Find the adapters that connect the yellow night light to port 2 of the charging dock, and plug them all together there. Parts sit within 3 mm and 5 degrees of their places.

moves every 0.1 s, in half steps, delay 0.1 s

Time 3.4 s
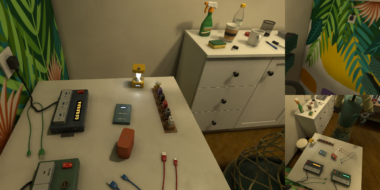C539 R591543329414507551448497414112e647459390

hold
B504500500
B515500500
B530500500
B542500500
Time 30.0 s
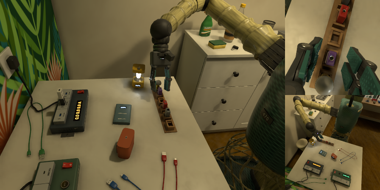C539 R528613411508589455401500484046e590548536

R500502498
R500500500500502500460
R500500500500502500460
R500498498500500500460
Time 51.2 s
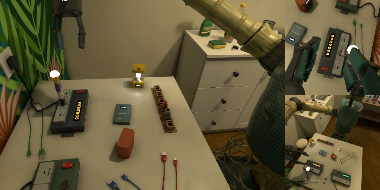C539 R448561392508588453401501484052e544526483

hold
hold
hold
hold
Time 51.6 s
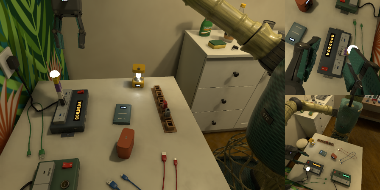C539 R447561392508588453401501484052e544526483

done
